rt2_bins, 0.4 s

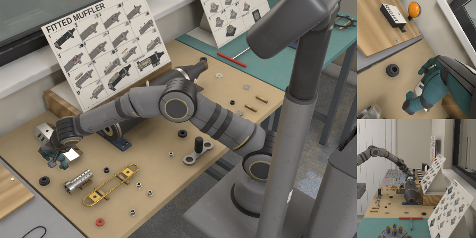R 585 301 872, -1 -7 -100, 99 14 -2, 29, tips 13 11 91, 13 68 92, 5 37 63. Base. Camera -286 710 1828, 51 -56 -66, -74 -67 0

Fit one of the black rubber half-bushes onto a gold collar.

0 133 151 118 136 128 132 163 128 128 128 128 128 128 128 128 128 128 128 128
